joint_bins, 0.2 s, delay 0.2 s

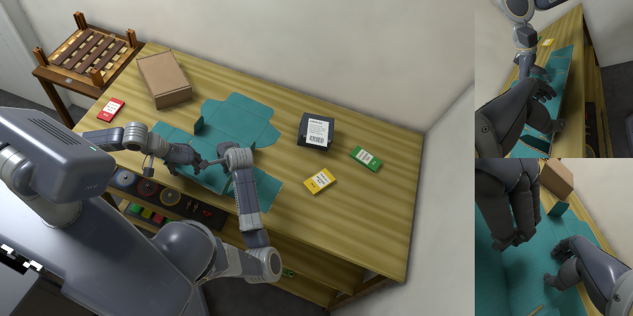R joints 44 42 -71 98 44 -71 -4, 502 -97 17, 1 1 -100, 76 64 1, 42, tips 16 21 124, 21 78 126, 4 77 125, -12 77 122, -27 79 109. L joints 40 49 -86 115 46 -68 10, 393 -8 58, 3 -7 -100, -55 83 -7, 53, tips 15 -13 125, 21 -81 126, 4 -81 125, -12 -81 122, -27 -83 109. Torso joints 544. Base. Camera -66 -346 1053, 50 18 -85, 43 -90 7

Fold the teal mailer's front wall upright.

128 128 128 128 128 128 128 124 128 127 128 128 127 128 128 128 128 128 128 128 128 128 128 118 130 128 114 130 124 127 122 128 128 128 128 128 128 128 128 128 128 128 128 128 128 128 128 128 128 128
